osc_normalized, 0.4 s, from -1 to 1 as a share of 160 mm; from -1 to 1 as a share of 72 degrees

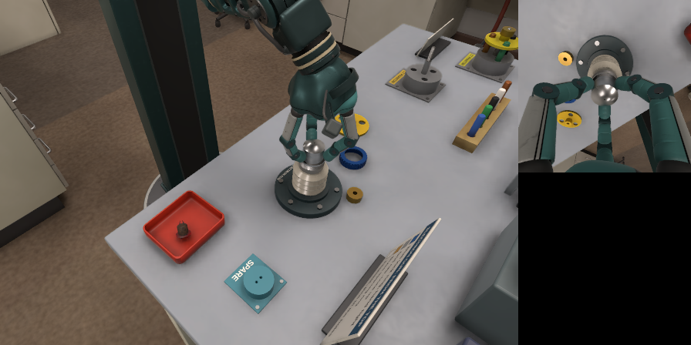R 558 -40 116, 0 0 -100, -92 -38 0, 35, tips 0 -25 152, 22 13 152, -23 14 152. Base. Camera 831 -360 516, -53 40 -74, 62 79 -2

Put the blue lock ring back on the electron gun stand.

[-0.004, 0.102, 0.217, -0.004, 0.008, 0.007, 0.10, 0.000, -0.098, 0.000, 0.083, 0.052, 0.000, -0.075, 0.044, 0.000, 0.000, 0.000, 0.000]
